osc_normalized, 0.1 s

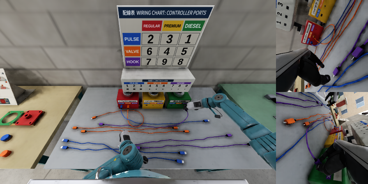R 520 -373 63, 42 0 -91, 1 100 0, 1, tips 13 35 124, 16 59 125, 7 45 62. L 282 99 62, -3 42 -91, -100 -7 0, 16, tips 16 -25 124, 15 -69 125, 7 -44 74. Base. Head 0 46. Camera 119 0 661, 69 0 -72, 0 -100 0

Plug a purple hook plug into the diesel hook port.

[0.003, 0.000, 0.003, 0.000, 0.000, -0.028, 1.00, 0.000, 0.000, 0.000, 0.000, 0.000, 0.000, 0.000, 0.000, 0.000, 0.000, 0.000, 0.000, 0.000, 0.000, 0.000, 0.68, 0.000, 0.000, 0.000, 0.000, 0.000, 0.000, 0.000, 0.000, 0.000, 0.000, 0.000, 0.000, 0.000, 0.000]
